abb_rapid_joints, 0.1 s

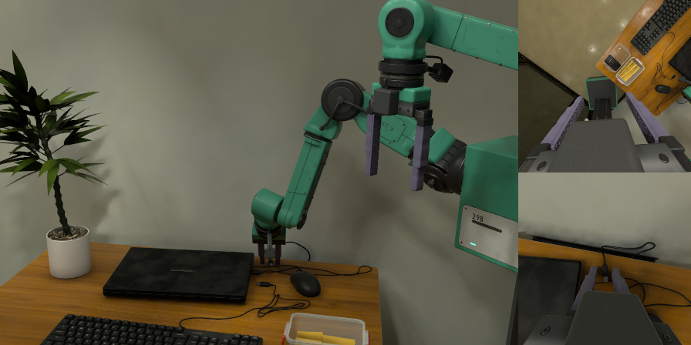R joints -36 134 -34 109 96 -40 153, 227 -591 15, -34 -40 -85, -77 64 1, 28. L joints 147 -4 -102 62 148 -104 67, 384 -69 410, 0 0 -100, 0 -100 0, 80. Torso joints 672. Camera 1041 496 669, -55 -78 -29, -82 58 1
T_ROB_R: MoveAbsJ [-36.1,133.5,-33.6,109.1,96.3,-40.2,152.7], vmax, fine, tool0;
T_ROB_R: g_MoveTo 28.2;
T_ROB_L: MoveAbsJ [147.1,-4.1,-102.5,62.0,147.8,-103.8,66.9], vmax, fine, tool0;
T_ROB_L: g_MoveTo 80.0;
Set_torso [672.3];

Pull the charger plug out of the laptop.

T_ROB_R: MoveAbsJ [-30.4,134.1,-34.1,111.9,96.0,-44.2,152.6], vmax, fine, tool0;
T_ROB_L: MoveAbsJ [147.2,-3.7,-102.5,62.7,147.9,-103.5,67.1], vmax, fine, tool0;
Set_torso [673.1];
